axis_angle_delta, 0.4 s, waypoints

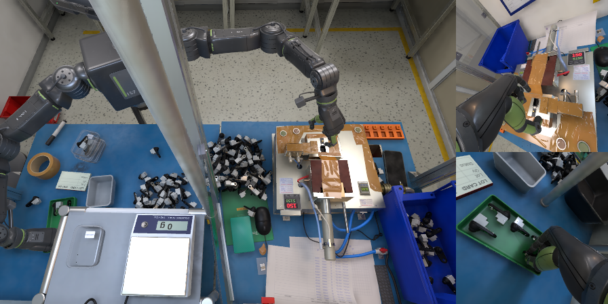R 460 -516 22, -6 -31 -95, 24 92 -31, 0, tips 15 38 124, 17 56 126, 6 43 72, -10 40 64, -21 39 58. L 549 514 211, -5 -7 -100, -98 -20 7, 41, tips 15 -9 116, 15 -85 117, 6 -43 74, -10 -41 65, -21 -39 59. Base. Camera 822 79 1014, -39 14 -91, 39 92 -3

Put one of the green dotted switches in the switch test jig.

right position: 0.0 0.1 1.7; rotation: 0.31 -0.15 0.94 0.3; thumb: 0.0 0.7 -0.2; index: 0.1 -1.0 -0.3; middle: 0.0 0.0 -0.4; ring: 0.0 0.0 -0.3; little: 0.1 0.0 -0.3
left position: 0.0 0.0 0.0; rotation: 0.84 0.54 -0.02 0.5; gripper: 4.1; thumb: 0.0 0.0 0.0; index: -0.1 0.1 0.0; middle: 0.0 0.0 0.0; ring: 0.0 0.0 -0.1; little: -0.1 0.0 0.0
base: 0.0 0.1 0.0
